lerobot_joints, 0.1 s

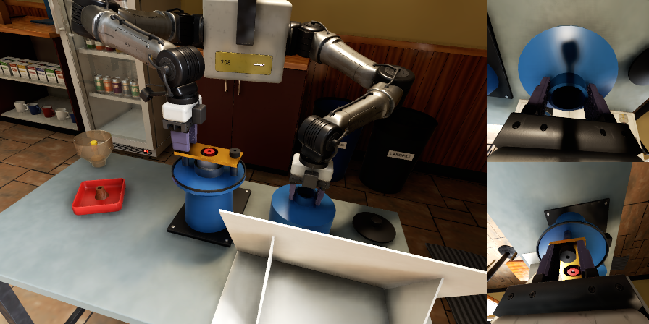R joints 103 26 -107 87 102 -79 -20, 579 -115 226, 0 0 -100, -98 21 0, 32. L joints 80 35 -92 85 82 -81 38, 586 192 99, 0 0 -100, 22 98 0, 57. Torso joints 249. Camera 1156 25 552, -84 0 -54, -4 100 6
{"right_j1.pos": 102.5, "right_j2.pos": 26.0, "right_j3.pos": -107.1, "right_j4.pos": 87.0, "right_j5.pos": 101.9, "right_j6.pos": -79.1, "right_j7.pos": -19.5, "right_grip.pos": 34, "left_j1.pos": 79.6, "left_j2.pos": 34.8, "left_j3.pos": -92.3, "left_j4.pos": 85.0, "left_j5.pos": 82.4, "left_j6.pos": -81.0, "left_j7.pos": 38.3, "left_grip.pos": 60, "t1.pos": 248.8}

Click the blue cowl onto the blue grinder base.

{"right_j1.pos": 101.5, "right_j2.pos": 26.2, "right_j3.pos": -105.6, "right_j4.pos": 87.0, "right_j5.pos": 101.0, "right_j6.pos": -80.1, "right_j7.pos": -47.4, "right_grip.pos": 34, "left_j1.pos": 79.6, "left_j2.pos": 34.8, "left_j3.pos": -92.3, "left_j4.pos": 85.0, "left_j5.pos": 82.3, "left_j6.pos": -81.0, "left_j7.pos": 38.3, "left_grip.pos": 49, "t1.pos": 249.1}
